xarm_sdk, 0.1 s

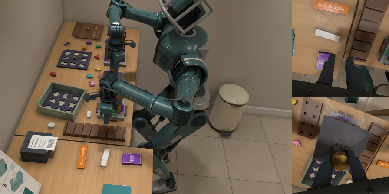R 374 85 285, -1 0 -100, -38 93 0, 29. L 422 350 218, 0 -1 -100, -18 -98 1, 21. Base. Camera 509 1291 1223, -19 -72 -67, -98 15 12
right.set_servo_cartesian([374.4, 85.3, 285.0, 179.9, -0.3, -157.9])
right.set_gripper_position(223)
left.set_servo_cartesian([422.4, 349.8, 218.3, 179.4, -0.3, -10.2])
left.set_gripper_position(160)
base.move(0.0, 0.0, 0.0)

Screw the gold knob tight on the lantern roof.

right.set_servo_cartesian([374.4, 85.3, 285.0, 179.9, -0.3, -184.4])
right.set_gripper_position(0)
left.set_servo_cartesian([422.3, 350.0, 218.0, 179.4, -0.3, -10.2])
base.move(-0.1, -0.1, 0.0)
